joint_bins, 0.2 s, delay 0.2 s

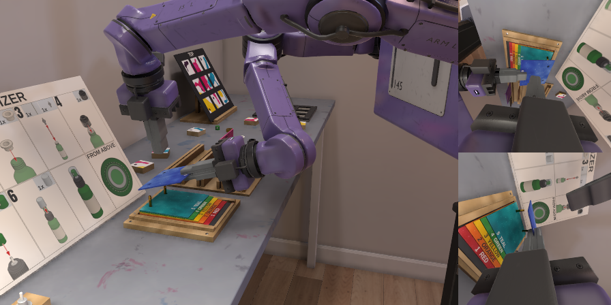R joints 91 10 58 104 -105 -134 90, 541 -69 957, 86 -41 -29, 26 -12 96, 1. L joints 109 -2 52 47 -6 -89 126, 594 -35 1028, -13 -27 -96, 91 -42 0, 0. Torso joints 788. Base. Camera 553 752 1273, -11 -94 -32, -99 11 -1

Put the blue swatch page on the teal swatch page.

127 127 127 126 127 130 128 1 128 128 128 128 128 128 128 0 128 128 128 128
